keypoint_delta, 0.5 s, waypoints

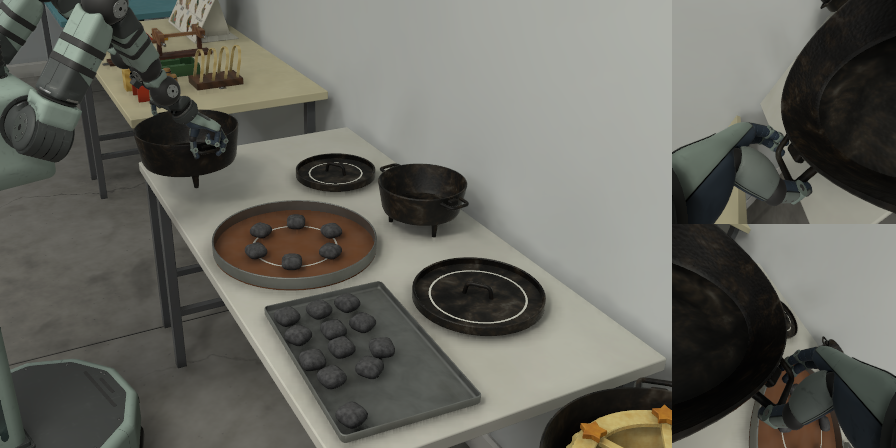R -319 754 1834, -1 100 -1, 88 1 48, 45, tips 12 11 105, 20 73 105, 5 64 105, -9 36 48. L -474 754 2113, -1 100 0, -88 -1 -47, 49, tips 13 -10 105, 20 -75 105, 5 -69 105, -9 -36 48. Base. Camera 1675, 0 46 89, 100 0 0

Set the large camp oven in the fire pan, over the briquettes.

R497493501513500507487499493t503527495i499484499m500493498r500500500 L498491500515500508489499494t501474494i498515500m500510497r500500500 B500479505
